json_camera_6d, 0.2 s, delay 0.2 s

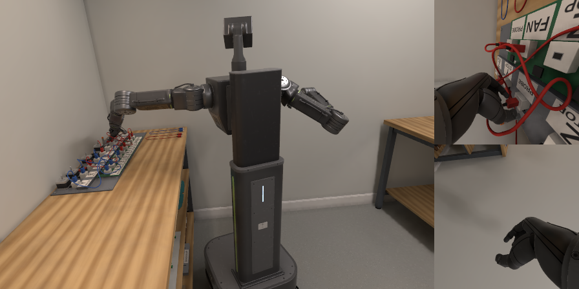R 484 -231 1619, 37 38 85, -84 -26 48, 17, tips 13 19 104, 13 60 105, 5 36 62, -8 34 55, -18 33 50. L -635 -36 1543, -60 75 30, -8 31 -95, 16, tips 12 -20 104, 12 -60 105, 5 -37 62, -9 -34 55, -18 -33 49. Base. Camera 526, -6 -93 -36
{"right": {"position": [0.484, -0.231, 1.619], "rotation": [-0.401, 0.888, -0.225, -0.839, -0.258, 0.479], "gripper": 0.017, "thumb": [0.013, 0.019, 0.104], "index": [0.013, 0.060, 0.105], "middle": [0.005, 0.036, 0.062], "ring": [-0.008, 0.034, 0.055], "little": [-0.018, 0.033, 0.050]}, "left": {"position": [-0.635, -0.036, 1.543], "rotation": [0.798, 0.588, 0.131, -0.077, 0.315, -0.946], "gripper": 0.016, "thumb": [0.012, -0.020, 0.104], "index": [0.012, -0.060, 0.105], "middle": [0.005, -0.037, 0.062], "ring": [-0.009, -0.034, 0.055], "little": [-0.018, -0.033, 0.049]}, "base": [0.000, 0.000, 0.000]}

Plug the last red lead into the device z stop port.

{"right": {"position": [0.484, -0.231, 1.619], "rotation": [-0.402, 0.888, -0.225, -0.839, -0.259, 0.478], "gripper": 0.016, "thumb": [0.013, 0.019, 0.104], "index": [0.013, 0.060, 0.105], "middle": [0.005, 0.036, 0.062], "ring": [-0.008, 0.034, 0.055], "little": [-0.017, 0.033, 0.049]}, "left": {"position": [-0.610, -0.070, 1.529], "rotation": [0.799, 0.587, 0.131, -0.076, 0.315, -0.946], "gripper": 0.015, "thumb": [0.012, -0.020, 0.104], "index": [0.013, -0.058, 0.105], "middle": [0.005, -0.037, 0.062], "ring": [-0.009, -0.034, 0.055], "little": [-0.017, -0.033, 0.049]}, "base": [0.000, 0.000, 0.000]}
